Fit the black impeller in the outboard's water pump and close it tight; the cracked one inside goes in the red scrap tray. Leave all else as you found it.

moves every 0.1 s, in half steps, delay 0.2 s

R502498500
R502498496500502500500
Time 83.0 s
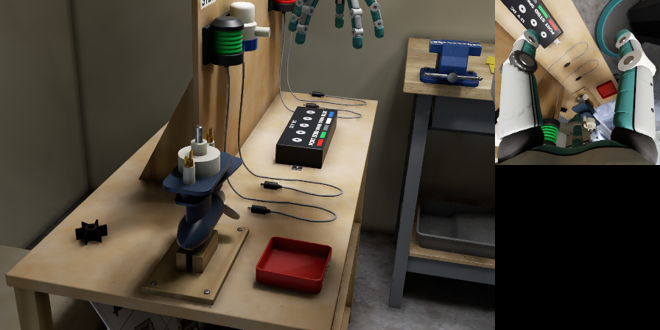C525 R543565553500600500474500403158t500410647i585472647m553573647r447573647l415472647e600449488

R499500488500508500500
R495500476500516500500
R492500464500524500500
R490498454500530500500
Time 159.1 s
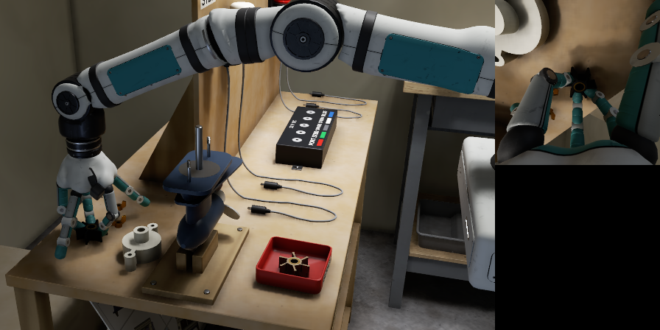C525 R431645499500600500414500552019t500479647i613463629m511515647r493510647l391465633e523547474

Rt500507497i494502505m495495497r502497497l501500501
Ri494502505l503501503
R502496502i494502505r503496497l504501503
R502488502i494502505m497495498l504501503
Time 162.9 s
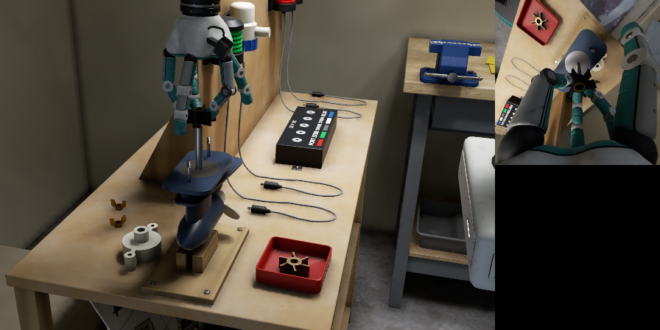C525 R482582482499600496414501552016t500481646i593470643m510514647r493509646l406470643e574482460

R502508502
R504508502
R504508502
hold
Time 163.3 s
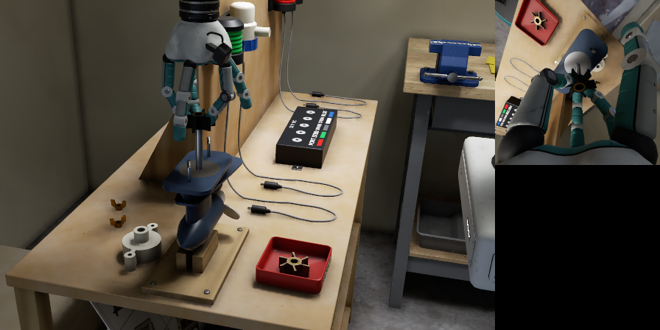C525 R482584482499600496414501552016t500481646i593470643m510514647r493509646l406470643e574482460

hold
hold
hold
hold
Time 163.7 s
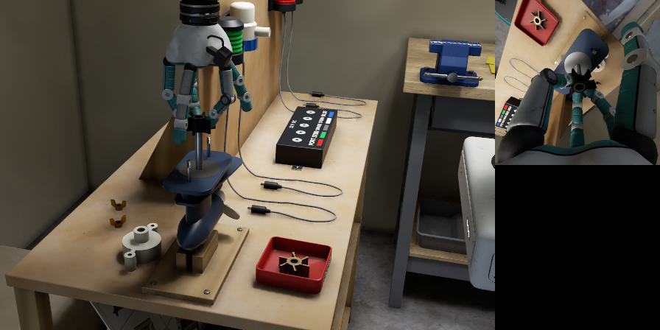C525 R482584482499600496414501552016t500481646i593470643m510514647r493510646l406470643e574483460

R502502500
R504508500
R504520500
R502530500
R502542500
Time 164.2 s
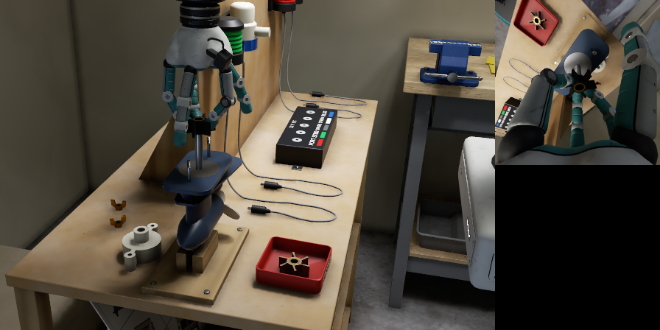C525 R482587482499600496414501552016t500481646i593470643m510514646r493510647l406470643e573483460

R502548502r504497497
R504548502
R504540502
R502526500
